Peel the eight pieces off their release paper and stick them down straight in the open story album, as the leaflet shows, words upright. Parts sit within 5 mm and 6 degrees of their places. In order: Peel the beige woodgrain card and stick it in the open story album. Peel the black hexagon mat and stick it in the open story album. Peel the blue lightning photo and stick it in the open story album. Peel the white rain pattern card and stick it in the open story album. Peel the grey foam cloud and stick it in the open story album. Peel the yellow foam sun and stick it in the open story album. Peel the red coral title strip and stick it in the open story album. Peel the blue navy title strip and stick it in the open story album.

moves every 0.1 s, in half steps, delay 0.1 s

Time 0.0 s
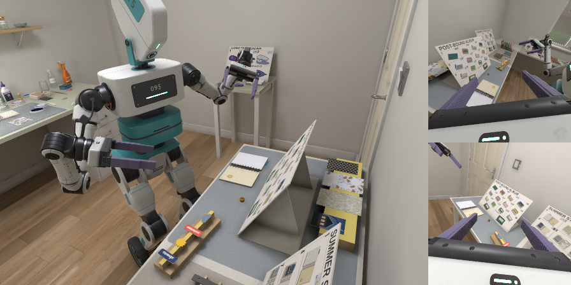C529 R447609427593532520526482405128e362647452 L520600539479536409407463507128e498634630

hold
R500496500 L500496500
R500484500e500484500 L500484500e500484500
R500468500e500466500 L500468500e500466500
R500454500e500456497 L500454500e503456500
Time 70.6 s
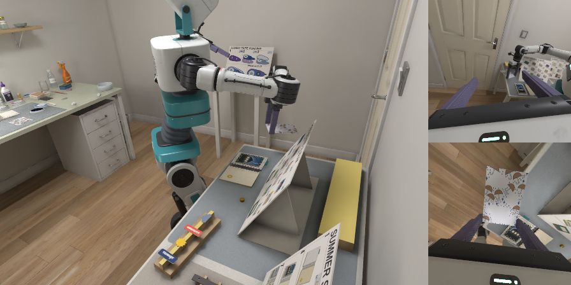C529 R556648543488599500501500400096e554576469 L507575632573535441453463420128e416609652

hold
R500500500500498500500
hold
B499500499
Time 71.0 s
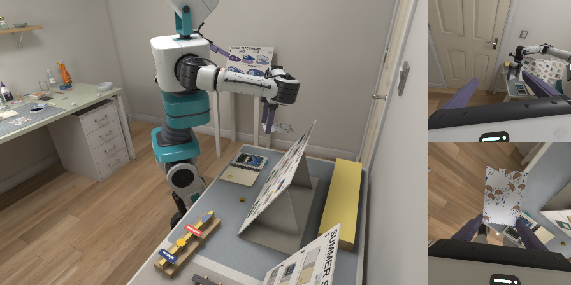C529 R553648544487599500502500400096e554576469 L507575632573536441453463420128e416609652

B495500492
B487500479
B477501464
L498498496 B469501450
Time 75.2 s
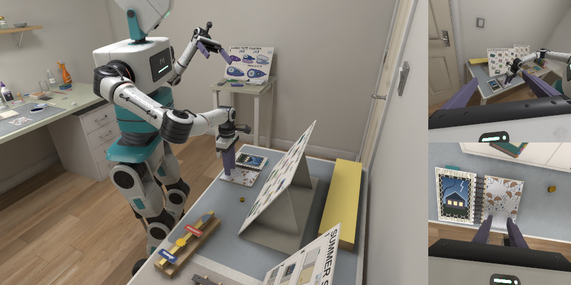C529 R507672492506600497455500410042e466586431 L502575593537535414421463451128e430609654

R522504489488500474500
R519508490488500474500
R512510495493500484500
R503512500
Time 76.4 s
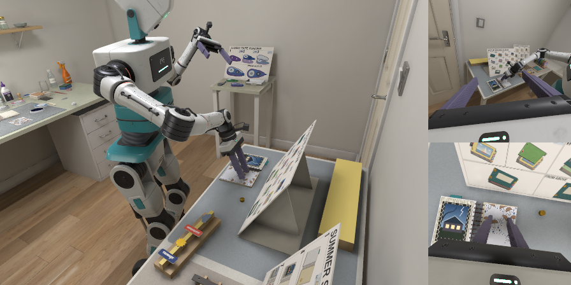C529 R523673484533593483455500411042e468585433 L502575593537535414421463451128e430609654

hold
hold
hold
R497484500502494501500
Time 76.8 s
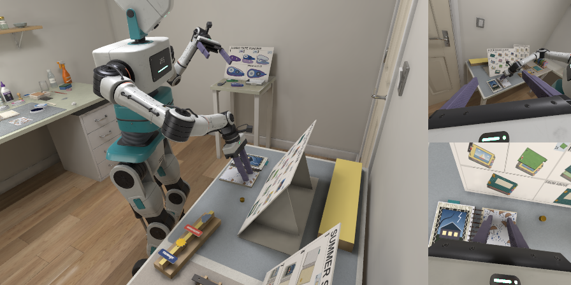C529 R526674483534593483455500411042e468586433 L502575593537535414421463451128e430609654

R494460498503488505495
R487444484505480509500
R476444470504470514500
R468454458504466517500
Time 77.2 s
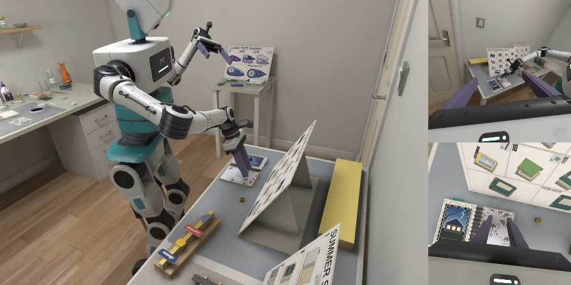C529 R524667481532594488463500407041e466581428 L502575593537535414421463451128e430609654

R463468451504468517500
R461482447503468515500
R461488447502466517500
R461494447500466518500
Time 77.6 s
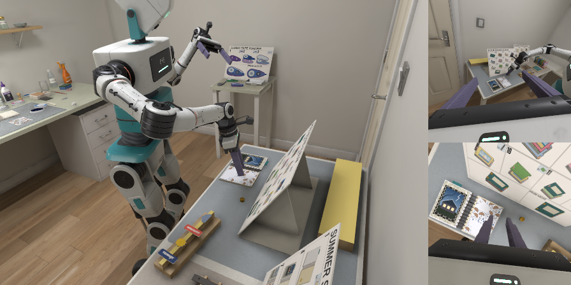C529 R516659471523597497488500401037e456574416 L502575593537535414421463451128e430609654

R462496445499468517500
R462496445499468517500e466482475
R461496444497468516500e473480480
R462496445496468517500
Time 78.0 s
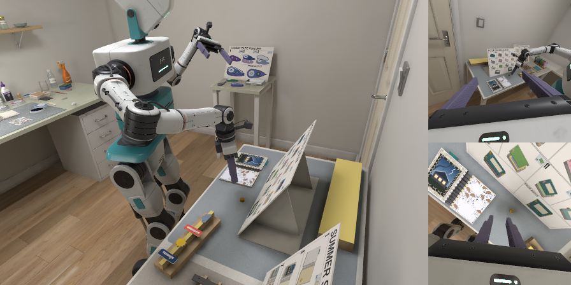C529 R508658460510599502513500401037e448570409 L502574593537535414421463451128e430609654

R462496445494466516500
R463496444494466516500
R461498444494468516500
R460496441493468515500
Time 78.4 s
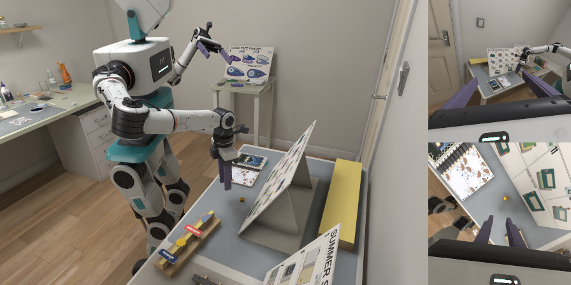C529 R500657447498600499537500407037e442568406 L502575593537535414421463451128e430609654

R462494440491466514500
R461494437490466512500
R461496437489468514500
R460496436489468514500
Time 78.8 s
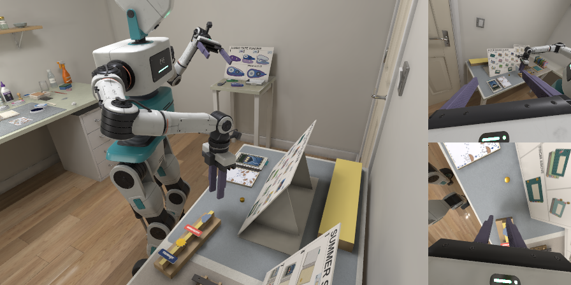C529 R491656434489599492559500420037e437566403 L502575593537535414421463451128e430609654

R461494434488468511500
R465494442490474510500
R475496456492482506500
R486498476496490505500
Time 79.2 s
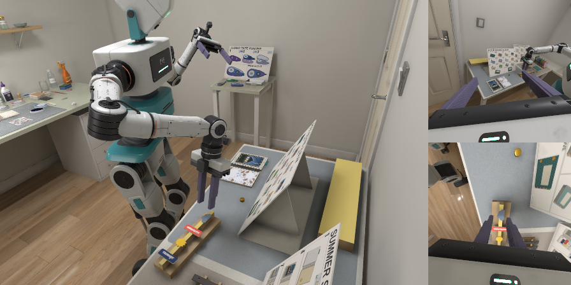C529 R482655421484597481576500435037e430565401 L502575593537535414421463451128e430609654

hold
hold
hold
hold
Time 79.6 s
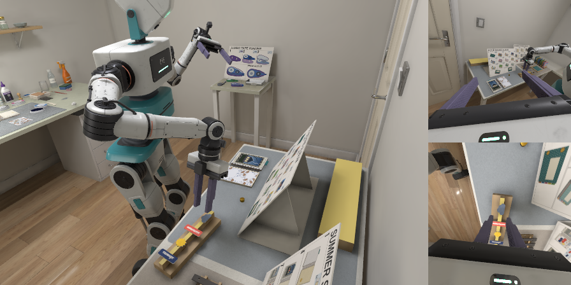C529 R481654417483596479579501439037e429565400 L502575593537535414421463451128e430609654

R501522498498500499500e504500501
R500542497e510504503
R498546499e512512505
R500540500
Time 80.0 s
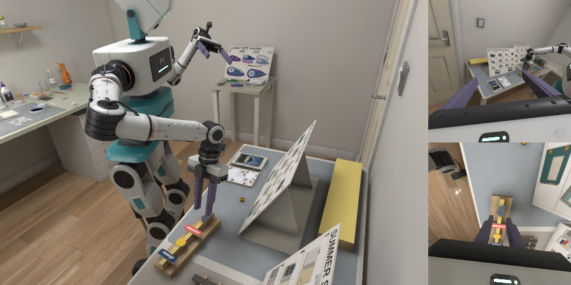C529 R481659417483596478579500439037e430565401 L502575593537535414421463451128e430609654

R500532500
R501522498
R500512500
hold
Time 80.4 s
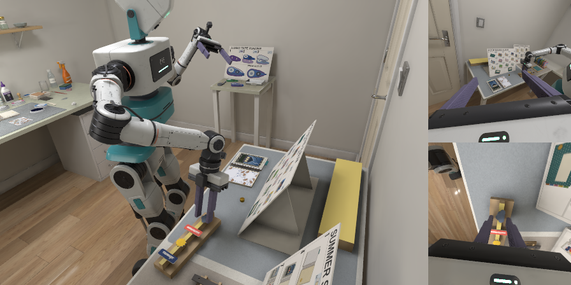C529 R481666417483596478579500439037e432568401 L502575593537536414421463451128e430609654

hold
R500498500500500500483
hold
hold
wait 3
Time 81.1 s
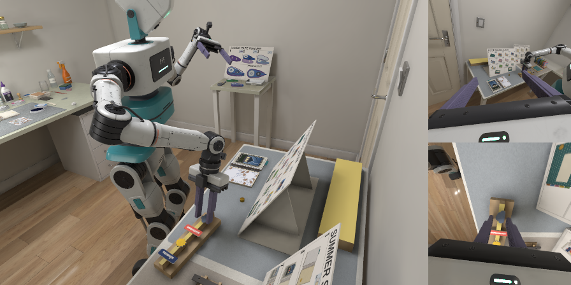C529 R481666417483596478579500439037e432568401 L502575593537536414421463451128e430609654

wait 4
R500500500500500500495
hold
hold
R500502500489500507500
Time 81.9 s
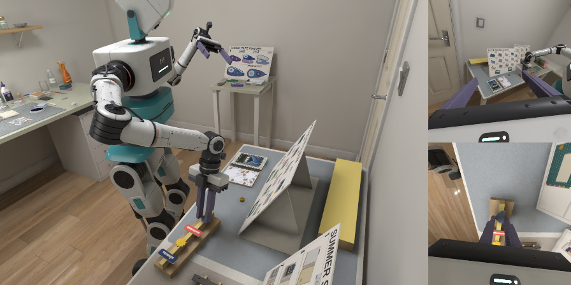C529 R481666417483596478579500439025e432568401 L502575593537536414421463451128e430609654

R500504500480500515500
R500504500483500512500
R500504500492500504500
R500502500
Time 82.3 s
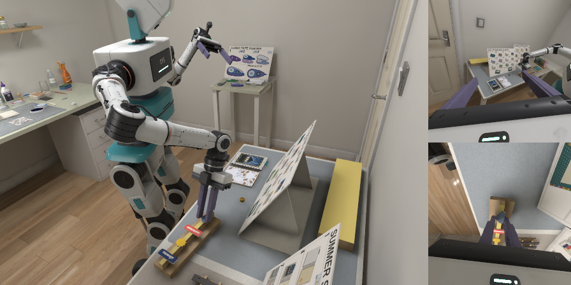C529 R481666417476591467579499439025e440569405 L502575593537535414421463451128e430609654

R500498500500502500500
R500494500
R500490500
R500490500
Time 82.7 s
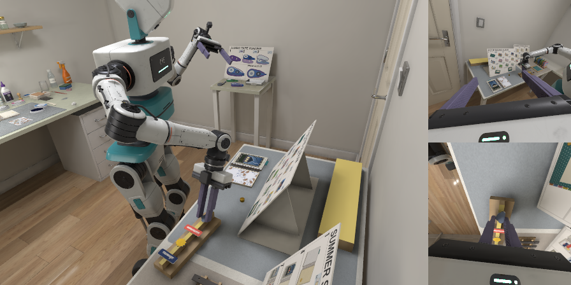C529 R481665417476591467579499438025e440569405 L502575593537535414421463451128e430609654

R500490500
hold
R500498500
hold
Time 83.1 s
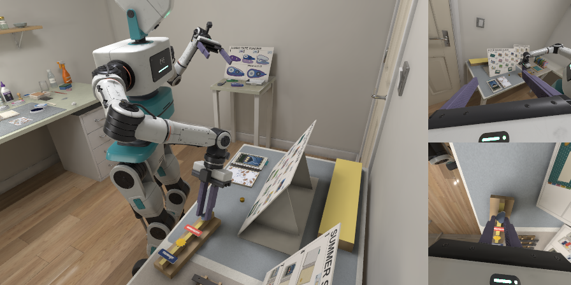C529 R481664417476591467579499438025e439568404 L502575593537535414421463451128e430609654

hold
R505484509500508500500
R510472519500516500500
R515474528500526500500
R517484532500534500500
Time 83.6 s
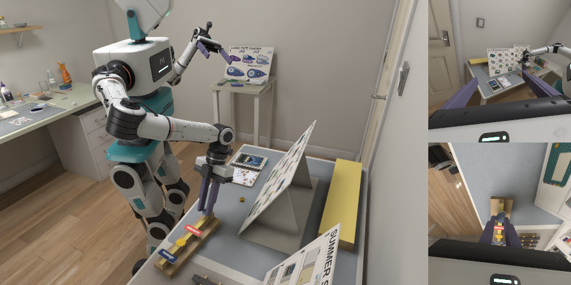C529 R482660420473591470573499432025e441568405 L502575593537535414421463451128e430609654

R519492537502538501500
R519496537502538501500
R519496537500538500500
R520498535500536500500
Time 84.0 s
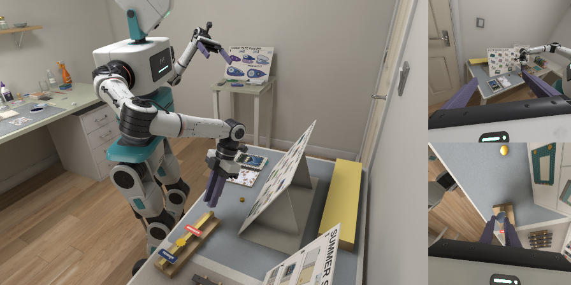C529 R486658428465591479551500414025e447569409 L502575593537536414421463451128e430609654

R519498534500536500500
R519500534500538500500
R519500534500538500500e517502514
R519500534500538500500e515498513
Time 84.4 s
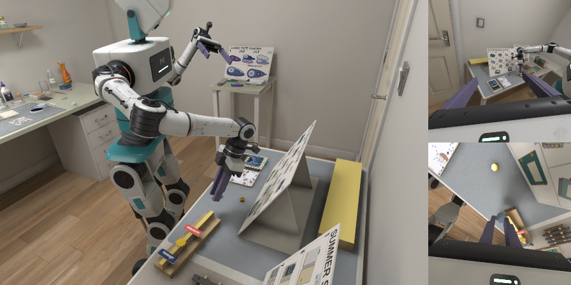C529 R491658435460591490525500403025e452571412 L502575593537536414421463451128e430609654

R519500534501538498500
R519502534501536498500
R519502534500536500500
R520500532500538500500
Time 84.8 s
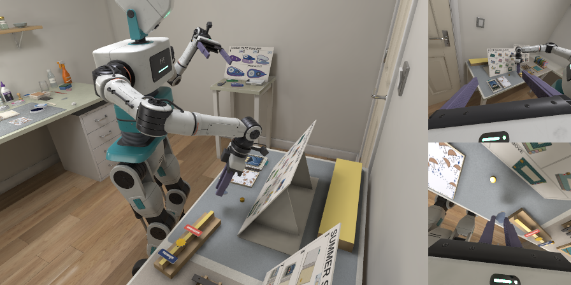C529 R495658443459591501496500400025e456571415 L502575593537536414421463451128e430609654

R520500532500538500500
R520500532500538500500
R520500532500538500500
R520502532501538498500
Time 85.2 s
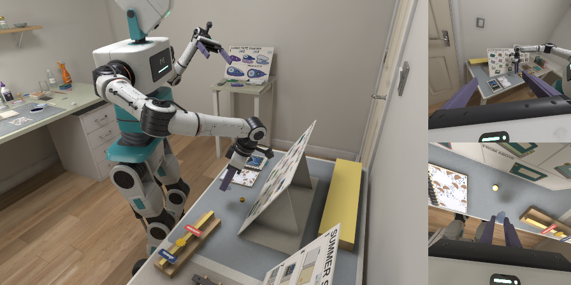C529 R499658450461591513467500405025e458573417 L502575593537536414421463451128e430609654

R520502532501536498500
R521500531500536500500
R521500531500538500500
R521500531500538500500
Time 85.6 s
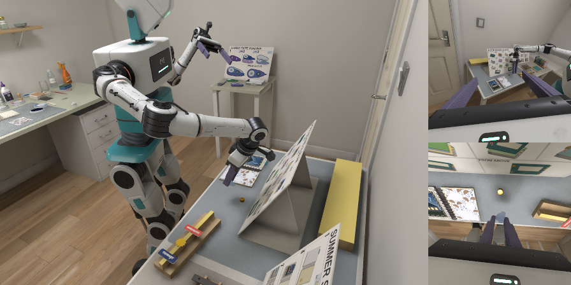C529 R504658457466591523442500418025e458574418 L502575593537536414421463451128e430609654

R521500531501538498500
R523500532501538498500
R521502531500538500500
R521502531500538500500
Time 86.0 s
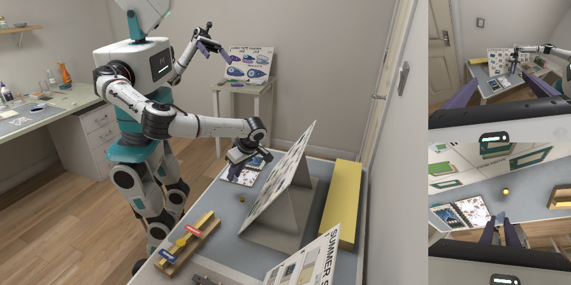C529 R509658464475591532421500439025e458575417 L502575593537536414421463451128e430609654

R523500532501536498500
R524500530501536498500
R524500530500538500500
R524500530500538500500
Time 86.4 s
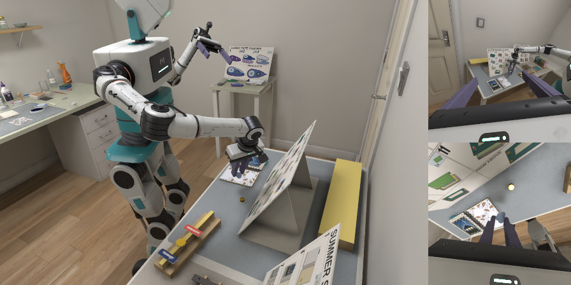C529 R514658470485591538407500463025e457576417 L502575593537536414421463451128e430609654

R524500530500538500500
R524502530500538500500
R526502532501538498500
R526502532501538498500
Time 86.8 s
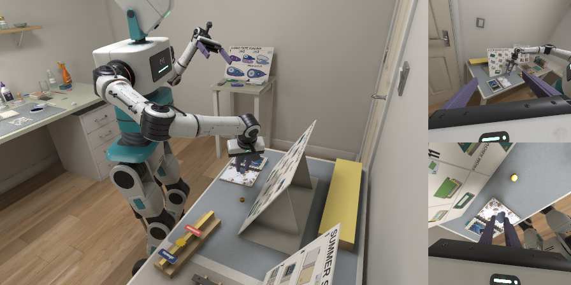C529 R519659477497591541400500491025e457576417 L502575593537536414421463451128e430609654

R524502530500538500500e511488506
R527502530500538500500e515486510
R529504531500538500500e514494511
R526508532500536500500e513502513
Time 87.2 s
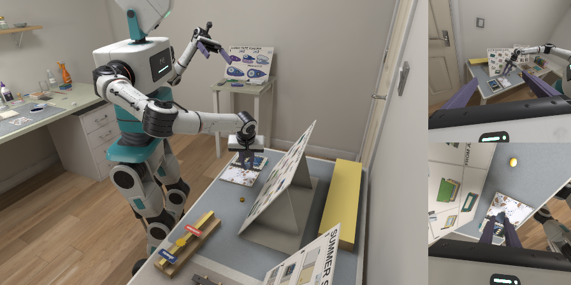C529 R525659484508591540402500520025e459574418 L502575593537535414421463451128e430609654

R523512529501536498500
R521516522500532497500
R513512513500520500500
hold
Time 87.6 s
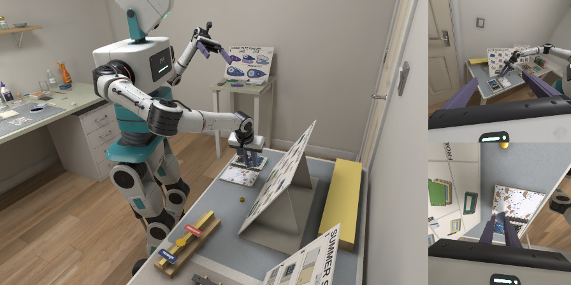C529 R530662490519591537410501543025e461575421 L502575593537536414421463451128e430609654

hold
hold
R497520500
R497540500499498502500
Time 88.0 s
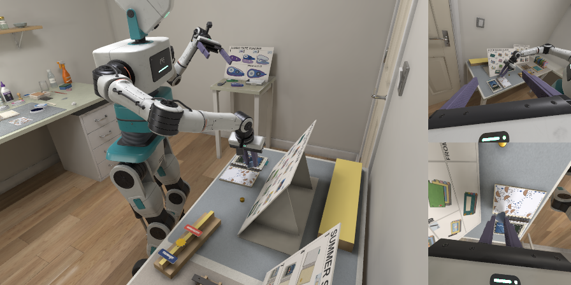C529 R530663490519591537411500545025e462575421 L502575593537536414421463451128e430609654

R499544502
R500538500
R498530499498500499500
R498522499498500499510
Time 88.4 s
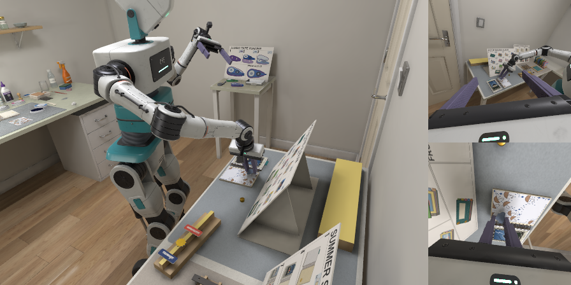C529 R529672490518592536410500544025e463579424 L502575593537536414421463451128e430609654

R500512500500500500505
hold
hold
hold
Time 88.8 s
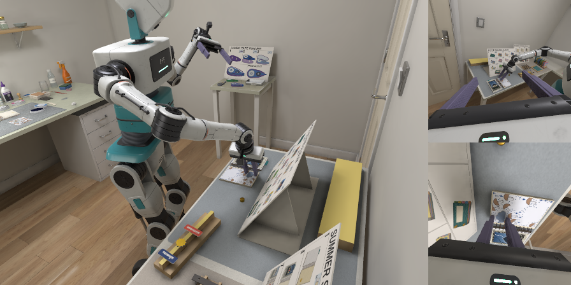C529 R529674490518592536410500544030e463581424 L502575593537536414421463451128e430609654

hold
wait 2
R500492500
R500486503500500500470
R502488504
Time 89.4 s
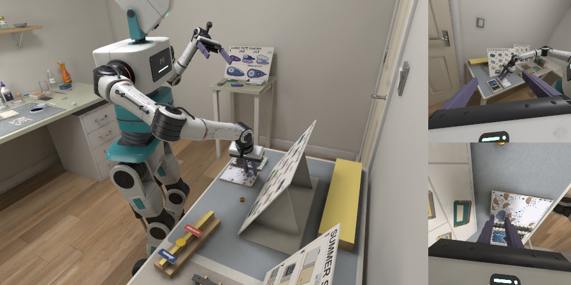C529 R529673490518592536410500544030e463580424 L502575593537536414421463451128e430609654

R501492506
R501496508
R501498511
R501504511
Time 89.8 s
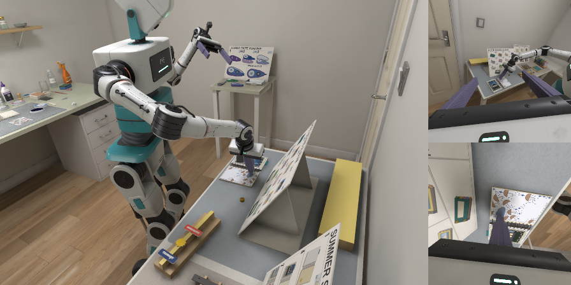C529 R530671491518592536410500544000e463579424 L502575593537536414421463451128e430609654

R501508508
R501514506
R500514503
R499510502
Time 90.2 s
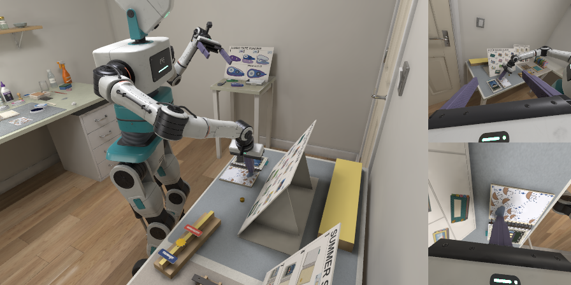C529 R530673493518592536410500544000e464580426 L502575593537536414421463451128e430609654

R498504499
R497494497
R495486493
R495490488
